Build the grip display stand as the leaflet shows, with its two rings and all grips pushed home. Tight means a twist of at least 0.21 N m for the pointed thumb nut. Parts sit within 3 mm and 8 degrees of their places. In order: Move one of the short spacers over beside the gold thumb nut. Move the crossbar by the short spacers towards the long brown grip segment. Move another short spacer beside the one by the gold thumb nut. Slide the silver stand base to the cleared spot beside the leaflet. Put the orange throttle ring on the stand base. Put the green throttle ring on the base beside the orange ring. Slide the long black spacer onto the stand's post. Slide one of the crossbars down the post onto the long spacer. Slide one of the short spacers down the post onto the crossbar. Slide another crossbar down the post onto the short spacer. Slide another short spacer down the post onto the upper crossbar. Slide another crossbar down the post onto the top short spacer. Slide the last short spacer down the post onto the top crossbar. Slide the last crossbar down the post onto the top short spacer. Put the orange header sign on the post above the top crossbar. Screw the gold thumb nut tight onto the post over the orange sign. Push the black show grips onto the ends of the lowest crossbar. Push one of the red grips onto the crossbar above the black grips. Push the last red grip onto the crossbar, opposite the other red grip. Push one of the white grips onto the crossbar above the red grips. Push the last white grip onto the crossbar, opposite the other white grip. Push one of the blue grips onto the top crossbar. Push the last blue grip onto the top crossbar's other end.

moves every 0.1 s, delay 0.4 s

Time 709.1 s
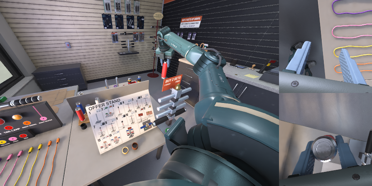C533 R551550419526591531577500437036e569525339 L338600241497600500487500599051e380527180 E456534

B511462475
B511462475
B512462476
B512462476
B511462476
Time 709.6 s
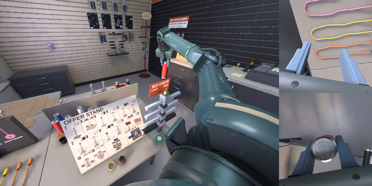C533 R551550419526591531577500437036e569525339 L338601241497600500487500599051e380527180 E456534

B510463477
B510465478
B510468479
B510470480
B509472482
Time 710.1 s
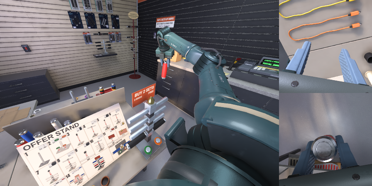C533 R551550419526592531577500437036e569525339 L338601241497600500487500599051e380527179 E456534

B508474483
B507477485
B506480487
B505484490
B504487492
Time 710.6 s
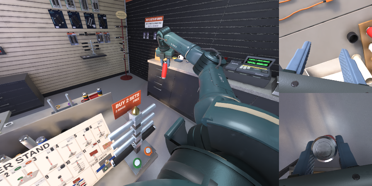C533 R551550419526592531577500437036e569525339 L338600241497600500487500599051e380527180 E456534

B503491494
B502494496
hold
hold
hold
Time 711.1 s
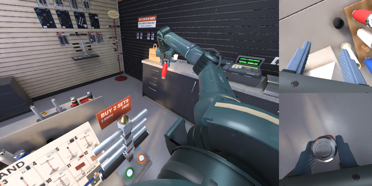C533 R551550419526592531577500437036e569525339 L338600241497600500487500599051e379527180 E456534

hold
hold
hold
E510500
E534500
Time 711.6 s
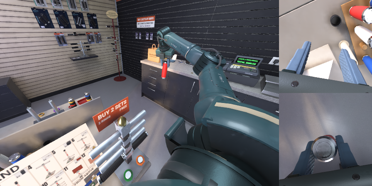C533 R551550419526592531577500437036e569525339 L338600241497600500487500599051e380527180 E456534

E568500
E599500
E619500
E623500
E609500
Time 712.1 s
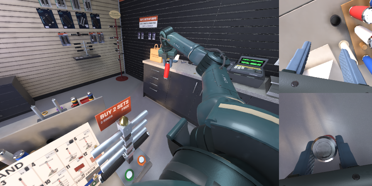C533 R559550416527592530574500433036e574525336 L339600248497600500491500600051e378527185 E459534

E579500
hold
hold
hold
hold
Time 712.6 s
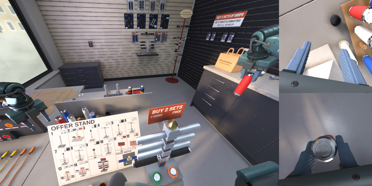C533 R655550352539592510525500403036e623525277 L378600334498600502548500588051e376527260 E492534

hold
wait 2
L499503509502502503504
L498506521505505506500
L498511534508507510500
L497513544511509512500
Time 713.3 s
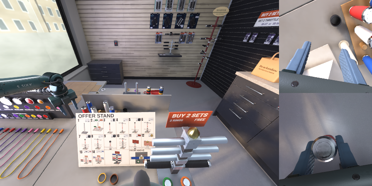C533 R672550327540592504510500400036e629525257 L396600351498600502561500579051e382527279 E501534

L497514547513510513500
L497513545513510512500
L498510535510508510500
L499506524507505506500
L500503512504502503500
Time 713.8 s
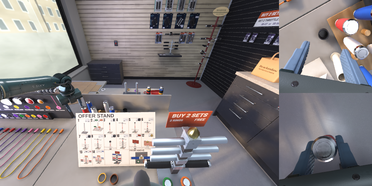C533 R672550327540592504510500400036e629525257 L396605365486598514569500573055e389529287 E501534

hold
hold
hold
L499511499
L498523498
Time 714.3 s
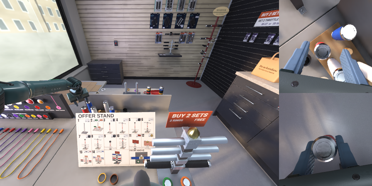C533 R672550327540592504510500400036e629525257 L395609381474592531577500564055e397533294 E501534

L499530498
L499530499
L500525499500501500500
L500517500
L500508500
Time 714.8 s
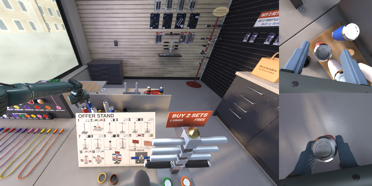C533 R672550327540592504510500400036e629525257 L395614381474591531577500564055e397536295 E501534

hold
L500500500
L500500500500500500460
L500500500500500500460
L500500500500500500460
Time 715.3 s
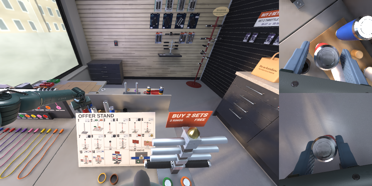C533 R672550327540592504510500400036e629525257 L395626380474591531578500563055e399542296 E501534

L500499500500500500460
L500500500500500500490
L500500500500500500490
L500500500500500500490
hold
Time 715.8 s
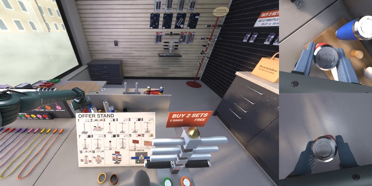C533 R672550327540592504510500400036e629525257 L395626380474591531578500563036e399542296 E501534

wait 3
R491507496499500506500 L500488500
R481517492499501512500 L500476499
R470527486498502520500 L502466497499498499500
R461535483497502526500 L505461493496496499500
R456539481497501530500 L511454486491492498500
R454539480498502531500 L516449480487489497500
R453538480498502532500 L520446477486487496500
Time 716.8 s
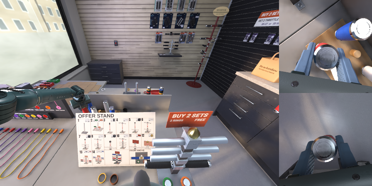C533 R668553325532595503509500400036e630526256 L395621380474591531578500563036e398539295 E501534

R453537480497502532500 L520445476486486495500
R453536481498502532500 L520445476486486494500
R453535481498502531500 L521444476486486493500
R455535480498502531500 L522445475486486493500
R456534481498502532500 L525446474486486492500
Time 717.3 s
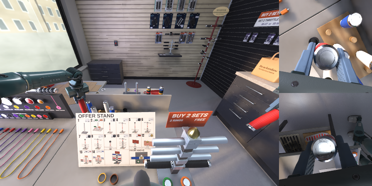C533 R645574316479598499507500400036e634535246 L401595372475596511566508574036e398527294 E501534

R458532482499502530500 L528450471487487491500
R462530483499502527500 L532453468487487491500
R471523487499502521500 L536460464487486490500e501480491
R481515492500501514500 L541469460488485489500e493480486
R491507495500500507500 L544480457489486488500e483488482
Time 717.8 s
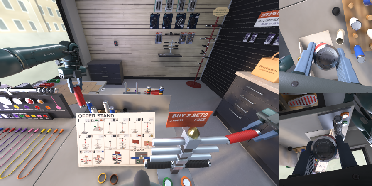C533 R620593306428569497504500400036e635541238 L413566359489598481547522586036e404516295 E501534

L546490455489486488500
L546502456489485487500
L546513457490485486500
L543523461491486486500
L540532465492486485500
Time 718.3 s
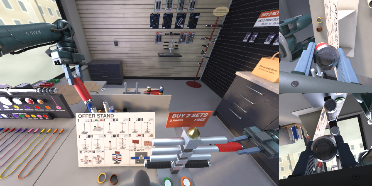C533 R606604300409541498502500400036e635544240 L433547339515591461530533590036e401507289 E501534

L536540470493485485500
L532545474493485485500e480526486
L529548478494486485500
L527551480495486485500
L525552482496485484500
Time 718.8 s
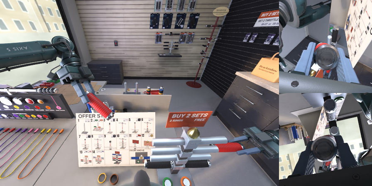C533 R606604300409541498503500400036e635544240 L457555317547576456516542589036e387514280 E501534

L524551483497485484500
L523549483498486485500
L521547485499487486500
L515537489500490490500
L510525492500493493500
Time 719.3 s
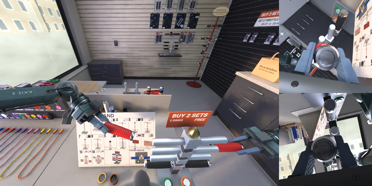C533 R606604300409541498503500400036e635544239 L473581304576555465505548587036e378530273 E501534

L505513496
R500500500 L501504499500498499500
L500500500
hold
hold
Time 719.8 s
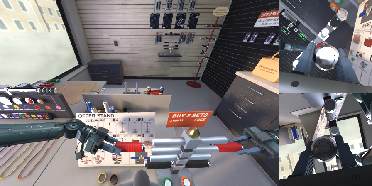C533 R606604300409541498502500400036e635544239 L482603297591536481498549587036e377546271 E501534

hold
hold
R499500500
hold
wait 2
R500508493500500501500 L501508495
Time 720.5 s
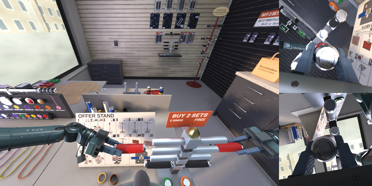C533 R606604300409541498503500400036e635544240 L483604297592535483497549587036e377547271 E501534

R500515487500500502500 L502517489500500499500
R498516487 L503522486
R496512490 L504521487
R492506494 L506513491
R490502497 L509505496
R489500499 L511501499
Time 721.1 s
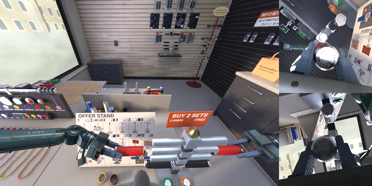C533 R606607297408540498503500400036e635545239 L483607294592535483498549587036e377549271 E501534

R490499500 L511500500
R494499500 L510499500
L509499501
L506500501
L502500500
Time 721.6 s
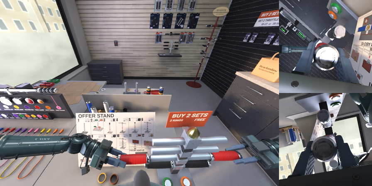C533 R601611294408540498503500400036e635545238 L487614290592535483498549587036e379554273 E501534

hold
hold
R490500500 L510500500
R479499499 L521500501
R469499498500500501500 L531500501
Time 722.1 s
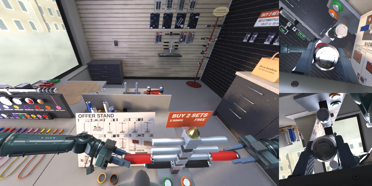C533 R600611294408540498502500400036e635544237 L491614291592535483498549587036e381555276 E501534

R464499498 L536499502
R464499498500499501500 L536499502500500500500
R468499498 L531500501
R475499498 L523500501
R483498498 L515500501
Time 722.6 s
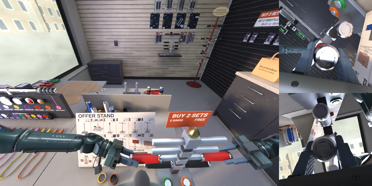C533 R589611294408539498502500400036e635544236 L501614291592535483498549587036e386557281 E501534

R487498498 L511500501
R488498498 L510501501
R492498498 L506501501
hold
hold
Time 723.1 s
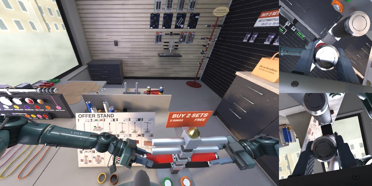C533 R576611294408540498502500400036e635544235 L515614291592534483498550587036e397560291 E501534

R496499499499499501515 L503500500500499501515
R499499499 L501500500
L500500500500500500500
R503499500 L497500500
R512496501 L489496502
R522491502 L478491504
R527483507 L470484507500503502500
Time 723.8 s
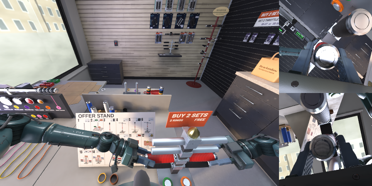C533 R575611294408540497503499400046e635544236 L516613292592535483497550587045e399560292 E501534

R527476514 L467476510501509505500
R520468527 L467466514501518511500e496449504
R512461537501500497500 L468459517502525516500
R508460542501499487500 L468456520504528518500
R509462542501498478500 L467454521506528518504
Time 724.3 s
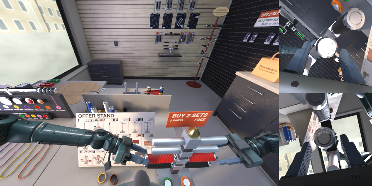C533 R583606295408539497503499400051e635543234 L508610293591536481498550587051e393554289 E501534

R511462542501498472500 L466455523507528517500
R512462541502499469500 L464457525509529516500
R512463541502499469500e488482541 L461461529511529515500e517480505
R512466538502498471500e484478542 L458466533512529514500e526473506
R509473530502498478500 L455474538513529512500e527471504
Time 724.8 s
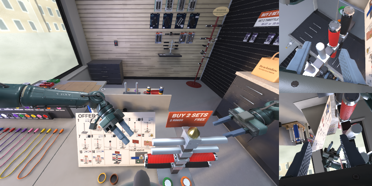C533 R591586314417556496505500400051e635542242 L490588303563560451523547585053e396526293 E501534

R506483519501499485500 L454479542515529511500
R504492508500500492500 L452489544516528509500
L451497546517528507500
L453506546517529506500
L454514546518529505500
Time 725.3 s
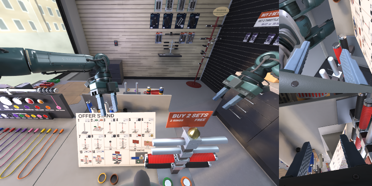C533 R597567334457590497507500400051e628533262 L468568320516582445554540574055e409510296 E501534

L457523545518528502500
L460530544519528499500e480510493
R499500501 L463537541519529498500
L468541538518529496500
R500500500 L471545536518529494500
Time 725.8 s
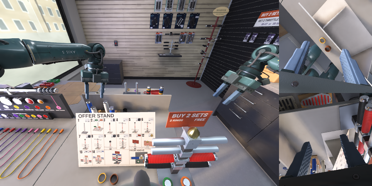C533 R598565336463593497507499400051e626531265 L442568345482595474583528548055e411509296 E501534

L474546534517529492500
L477546532516528490500
L480542529514525490500
L484533522511520492500
L489522515508514494500
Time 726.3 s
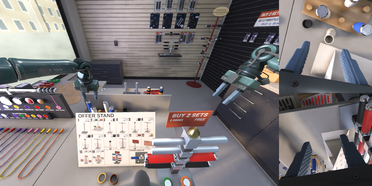C533 R598565336463593497507499400051e626531265 L424588366486598516599513506055e397519291 E501534

L494511507
hold
hold
hold
L501512502500501500500
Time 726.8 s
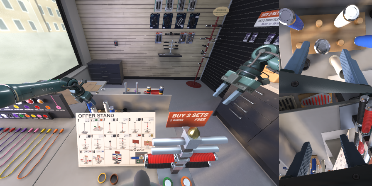C533 R598565336463593497507499400051e627531265 L414608379512592537594501467055e390535288 E501534

L502524504
L502532503500501499500
L501532502e507514505
L500526500
L500517500
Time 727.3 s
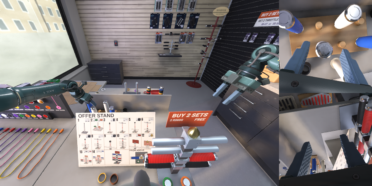C533 R598565336463593497507500400051e627531265 L414612380514592538594500465055e390537289 E501534

L500509500
hold
hold
L500500500500500500460
L500500500500500500460
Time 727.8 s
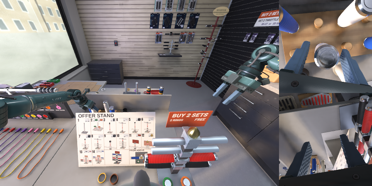C533 R598565336463593497507499400051e627531265 L414625380515591538593500464055e394544292 E501534

L500500500500500500460
L500500500500500500460
hold
hold
hold
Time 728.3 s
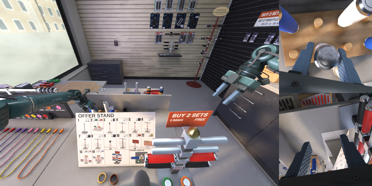C533 R598565336463593497507499400051e627531265 L414626380515591538593500464037e394545292 E501534

hold
L500488500
L500476500
L501466500502501500500
L501460500505503498500
L501450501510506495500
L503442502515508493500
L504437503517509492500
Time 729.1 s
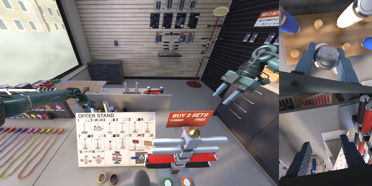C533 R598565336463593497507499400051e627531265 L414621380515591538593500464036e393542291 E501534

L504435503518510491500e482492476
L504435502517510490500e485495478
L504436501517510489500e489497484
L504436501516510489500
L504434500516510488500
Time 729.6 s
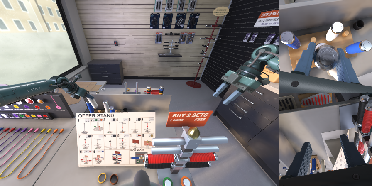C533 R598565336463593497507499400051e627531265 L415592381528580554589500454036e382535280 E501534

L504435496516510487500
L506439488517511486500
L509450473517512484500
L511467459517513482500
L512495452516512482500
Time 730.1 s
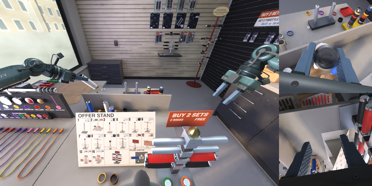C533 R598564336463593497507499400051e627531265 L417556382553552567578500438036e377533271 E501534

L512520450514511483500
L511533452512510484500
L510537454511510484500
L510539454510510483500
L508539455509510483500
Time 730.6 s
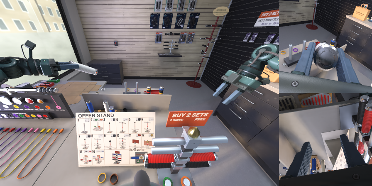C533 R598564336463593497507499400051e627531265 L422536366577511563563500422036e370540258 E501534

L508540455508508485500
L509541455506507488500
L509542455504505492500
L510543455502504495500
L510544455501502497500e500503499
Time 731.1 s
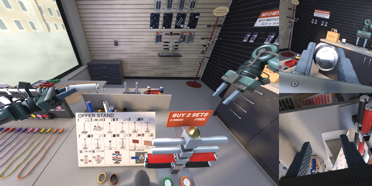C533 R598564336463593497507499400051e627531265 L427554340585475546548500412036e367545245 E501534

L510545455
L510543456
L510544456
L509541458
L508538461
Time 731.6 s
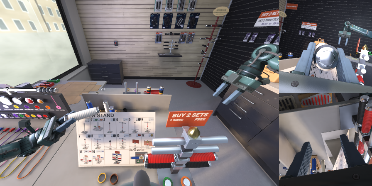C533 R598565336463593497507499400051e627531265 L431577316583460538542500409036e367548243 E501534

L506529470
L504519481
L502509491
L501503497
hold
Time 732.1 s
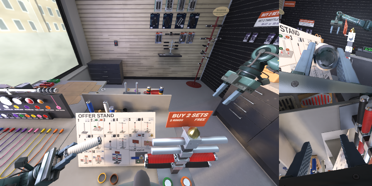C533 R598565336463593497507499400051e627531265 L436600293583459537541501409036e369556243 E501534

hold
hold
B499502501
B498505503
B497509506
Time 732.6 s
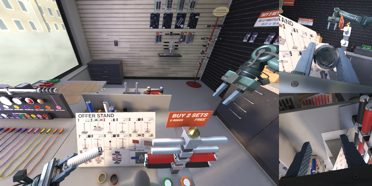C533 R598565336463593497507499400051e627531265 L437605287584460537540500409036e369559244 E501534

B496513508
B495516510
B493519512
B492523515
B491526517
B491528518
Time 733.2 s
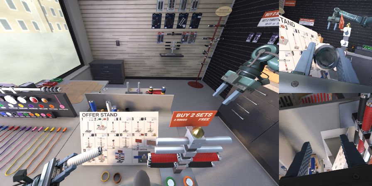C533 R598565336463593497507499400051e626531265 L437605287584460537540500409036e369559244 E501534

B490530519
B489532520
B488534522
B487535523
B487536524
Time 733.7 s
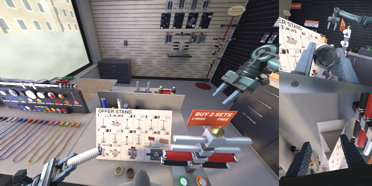C533 R598565336463593497507499400051e627531265 L437605287584460537540500409036e369559244 E501534

B487538524
B486538524
B486538524
B487538524
L501499500 B487537524
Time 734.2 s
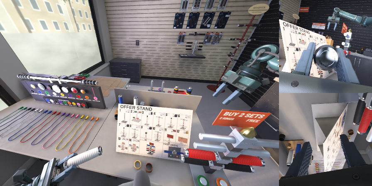C533 R598565336463593497507499400051e627531265 L437605287584460537540500409036e369559244 E501534

B487535523
B488534522
B489533521
B489531520
B490529519
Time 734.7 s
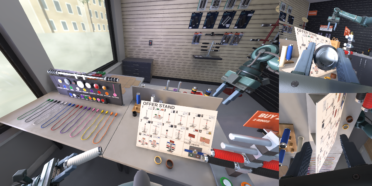C533 R598565336463593497507499400051e627531265 L437605287584460537540500409036e369559243 E501534

B491526517
B492523515
B493520513
B494517511
B495514509
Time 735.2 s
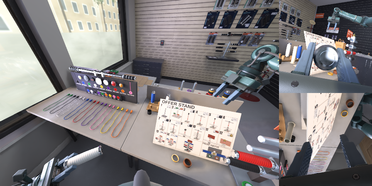C533 R598565336463593497507499400051e627531265 L437605287584460537540500409036e369559244 E501534

B496510507
B498507504
hold
hold
hold
